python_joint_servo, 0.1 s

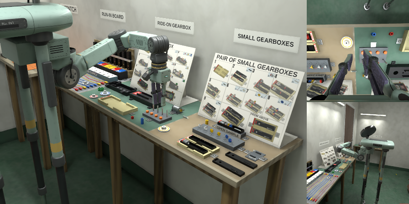R joints -16 104 77 117 74 95 77, 525 -295 117, 4 0 -100, 2 100 0, 28. Torso joints 609. Base. Camera -325 -1261 628, 60 71 -37, 76 -65 -1
arm.servo_j([-0.275, 1.812, 1.342, 2.049, 1.289, 1.662, 1.348])
arm.gripper.move(0.028)
torso.move(0.609)
base.move(0.000, 0.000, 0.000)

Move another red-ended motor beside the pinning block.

arm.servo_j([-0.428, 1.792, 1.298, 2.148, 1.283, 1.691, 1.398])
